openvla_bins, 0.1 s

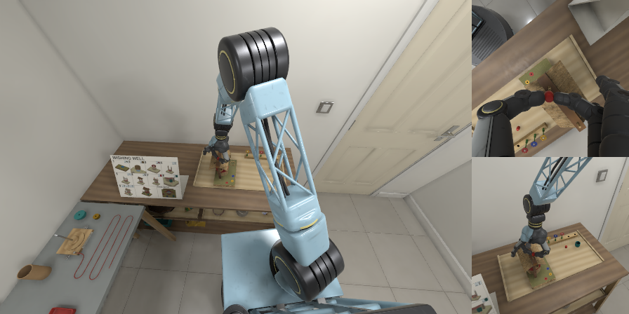R -109 12 976, -15 67 73, -73 -57 38, 12, tips 0 -21 157, 30 94 177, 0 14 160, -30 94 176. Camera 997, 0 -64 -76

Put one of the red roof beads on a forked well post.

127 129 128 129 129 128 1 128 128 128 128 128 128 128 128 128 128 128 128
